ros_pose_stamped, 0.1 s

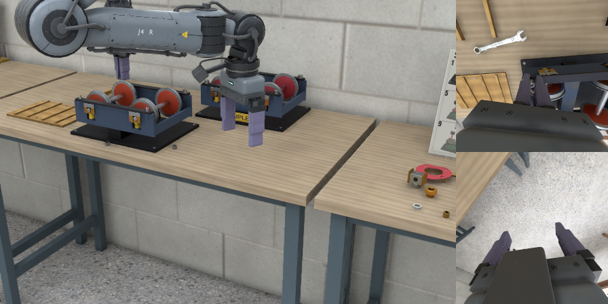R 160 -247 210, 0 0 -100, 0 -100 0, 94. L 211 553 134, 0 0 -100, 27 -96 0, 12. Base. Camera -439 -1191 638, 47 79 -39, 86 -52 0
right_pose: {position: {x: 0.1597, y: -0.2465, z: 0.2102}, orientation: {x: -1.000, y: 0.002, z: -0.001, w: 0.000}}
right_gripper: {position: 0.0940}
left_pose: {position: {x: 0.2110, y: 0.5534, z: 0.1341}, orientation: {x: -0.991, y: -0.135, z: -0.001, w: 0.000}}
left_gripper: {position: 0.0123}
base: {forward: 0.0000, left: 0.0000, turn_left: 0.000}

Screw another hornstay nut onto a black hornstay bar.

right_pose: {position: {x: 0.1599, y: -0.2465, z: 0.2106}, orientation: {x: -1.000, y: 0.002, z: -0.001, w: 0.000}}
left_pose: {position: {x: 0.2109, y: 0.5531, z: 0.1317}, orientation: {x: -0.991, y: -0.135, z: -0.001, w: 0.000}}
left_gripper: {position: 0.0183}
